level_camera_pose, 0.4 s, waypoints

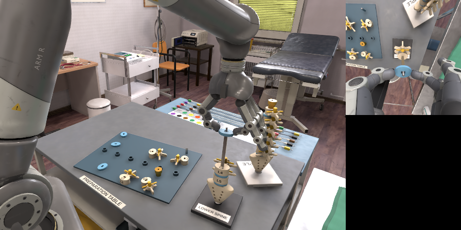R 155 340 604, 2 100 -3, 87 -3 -49, 36, tips 0 -31 159, 30 95 176, 0 28 160, -30 106 172. Base. Camera 1405, 0 43 90, 100 -1 0
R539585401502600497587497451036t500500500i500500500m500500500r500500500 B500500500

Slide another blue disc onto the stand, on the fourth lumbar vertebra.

R539598401489596474588497452021t500511494m500482492r500502498
